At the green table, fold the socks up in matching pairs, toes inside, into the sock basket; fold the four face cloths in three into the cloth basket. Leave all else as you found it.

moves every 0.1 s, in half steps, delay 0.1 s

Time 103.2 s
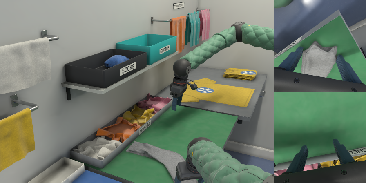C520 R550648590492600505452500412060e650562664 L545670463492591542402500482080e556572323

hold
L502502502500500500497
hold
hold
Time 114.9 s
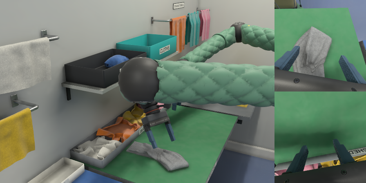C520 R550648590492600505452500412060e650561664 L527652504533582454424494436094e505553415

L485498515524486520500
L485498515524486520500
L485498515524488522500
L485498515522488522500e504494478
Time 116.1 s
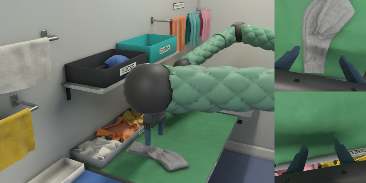C520 R550648590492600505452500412060e650561664 L517652513500600500444500417094e509552395

hold
hold
L473512518505494510500e492508523
L445526537509490517500e489514533
L435532543512488519500e487520541
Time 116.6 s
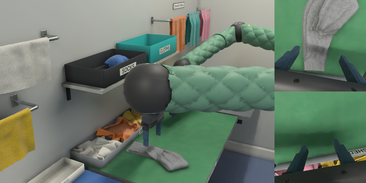C520 R550648590492600505452500412060e650561664 L513654516496600502447500415094e509552396

L439530539511488517500e489524539
L447526534509490511500
L458526526504492506500
L466524521502492500500
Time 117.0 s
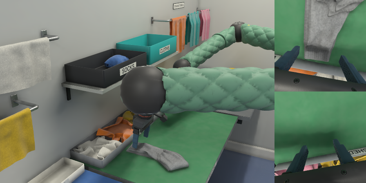C520 R550649590492600505452500412060e650561664 L501661524487599508453501412094e507555402

L471522518500494496500
L481522512495496492500
L487520507495498490500
L492518505495500488500
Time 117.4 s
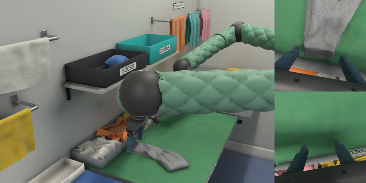C520 R550648590492600505452500412060e650561664 L495666527490599506457501410094e506559408

L496516502495500488500e495512533
L498512500495500492500e495512533
L500510500
L502510498
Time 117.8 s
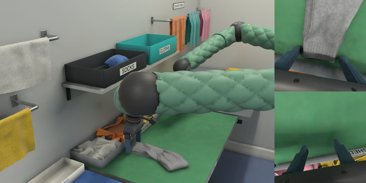C520 R550648590492600505452500412060e650560664 L494670528497600502457501410094e505561412

L502510498
hold
hold
hold
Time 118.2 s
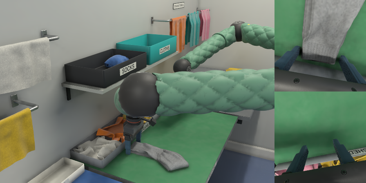C520 R550648590492600505452500412060e650560664 L494671528497600502457500410094e505562412

L502502500500500500497
hold
hold
L502502498502500500497
hold
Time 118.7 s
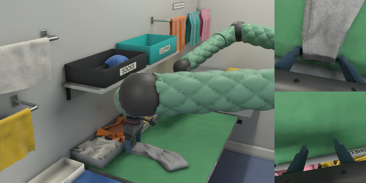C520 R550648590492600505452500412060e650560664 L494671528497600501457500410091e505562412

L502502500500500500497
hold
L502502500502500500497
hold
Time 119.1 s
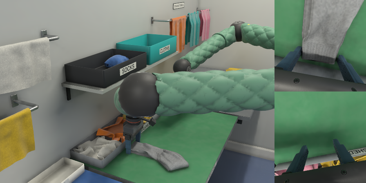C520 R550648590492600505452500412060e650560664 L494671528497600501457500410085e505562412

L502502502500500500497
hold
L502502502502500500497
hold
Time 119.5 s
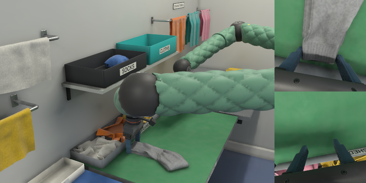C520 R550648590492600505452500412060e650560664 L494671528497600501456500410079e505562413

L504502500502500500497
hold
L504502502502500500497
hold
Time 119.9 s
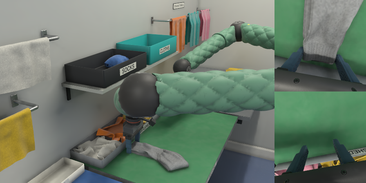C520 R550648590492600505452500412060e650560664 L494671528497600501456500410074e505562412

L504502502502500500497
hold
L502502500502500500497
hold
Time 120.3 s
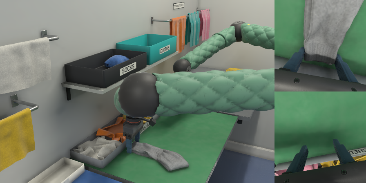C520 R550648590492600505452500412060e650560664 L494671528497600501456500410069e505562412

L502502500502500500497
hold
L502502502502500500497
hold
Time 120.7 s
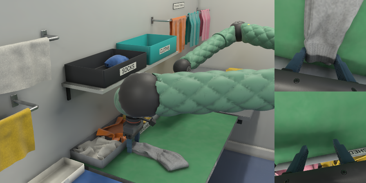C520 R550648590492600505452500412060e650560664 L494671528497600501456500410063e505562412

L504502502502500500497
hold
L502502500502500500497
hold
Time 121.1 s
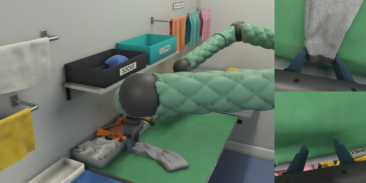C520 R550648590492600505452500412060e650560664 L494671528497600501456500410059e505562412

L502502502500500500497
hold
L502502500502500500497
hold
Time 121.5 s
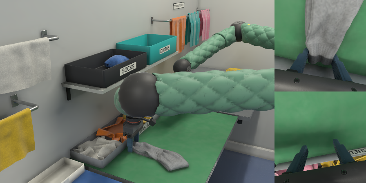C520 R550648590492600505452500412060e650560664 L494671528497600501456500410052e505562413

L502502500500498500497
hold
L502502502502500500497
hold
